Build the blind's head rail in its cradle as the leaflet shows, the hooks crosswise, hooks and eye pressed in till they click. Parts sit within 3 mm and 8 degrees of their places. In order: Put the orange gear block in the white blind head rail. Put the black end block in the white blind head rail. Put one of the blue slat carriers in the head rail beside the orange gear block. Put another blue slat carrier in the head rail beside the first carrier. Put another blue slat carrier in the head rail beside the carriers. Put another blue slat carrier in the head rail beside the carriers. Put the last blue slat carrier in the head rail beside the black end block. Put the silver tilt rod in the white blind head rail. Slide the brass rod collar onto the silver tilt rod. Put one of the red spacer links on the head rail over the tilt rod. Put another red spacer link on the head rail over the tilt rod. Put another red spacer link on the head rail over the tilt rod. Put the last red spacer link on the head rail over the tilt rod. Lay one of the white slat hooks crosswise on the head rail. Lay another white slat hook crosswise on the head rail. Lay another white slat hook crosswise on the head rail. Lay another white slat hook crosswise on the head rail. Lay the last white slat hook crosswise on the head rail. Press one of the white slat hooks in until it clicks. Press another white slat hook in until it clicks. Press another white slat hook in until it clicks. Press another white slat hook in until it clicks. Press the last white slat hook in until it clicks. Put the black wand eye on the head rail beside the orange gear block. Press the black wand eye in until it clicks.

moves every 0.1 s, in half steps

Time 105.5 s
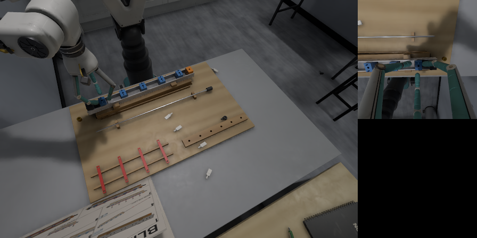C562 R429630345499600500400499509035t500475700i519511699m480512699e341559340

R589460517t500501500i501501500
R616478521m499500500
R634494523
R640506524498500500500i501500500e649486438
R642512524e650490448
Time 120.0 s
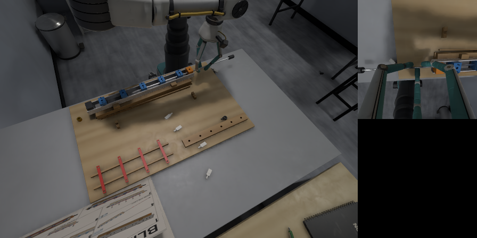C562 R521640392492600496401493507015t500481700i517509700m497502698e448556357

Ri499500500m499500500
Ri500500501m501500500
Rt500499500i501501500m499500500
Rt500498500i502501500m499501500
Rt500497500
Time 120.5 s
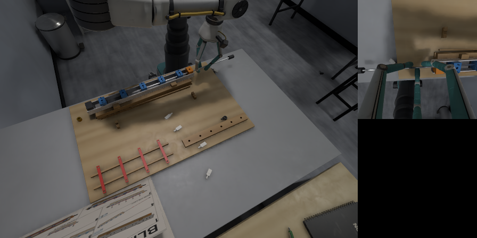C562 R521640392492600496401493507019t500479700i519509700m495503698e448556357

Ri502501500
hold
Rt500501500
Rt500503500i499500499m496502500
Ri497499500m490505501
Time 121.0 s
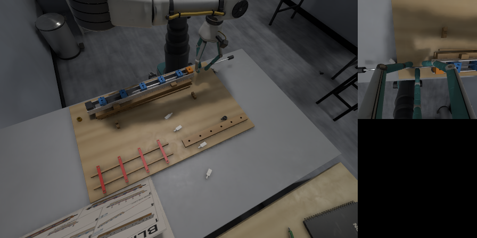C562 R521640392492600496401493507021t500480700i519510700m493504698e448556357

Rt500502500i497499500
hold
Rm498502500
hold
hold
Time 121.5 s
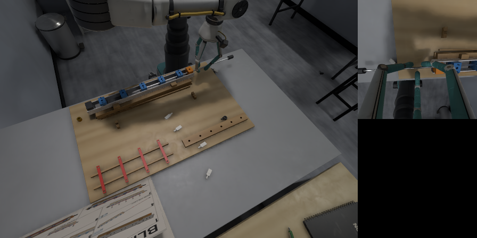C562 R521640392492600496401493507025t500481700i517509700m485509699e448556357

hold
R515480510t500495500i504503500m495503500
R530462518t500489500i509506500m490506500
R553446531502492498500t500488500i510507499m488506500
R570446539502482498500
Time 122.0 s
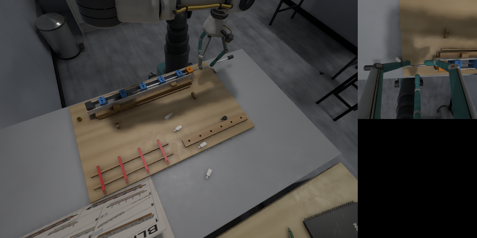C562 R526635395493600496400493506048t500469700i526515699m474515699e452554357

R583458545504470497500i503502500m496502500
R589472548504460497500
R590486550507452495500e584500507
R590492550507450495500
R591494548507448493500
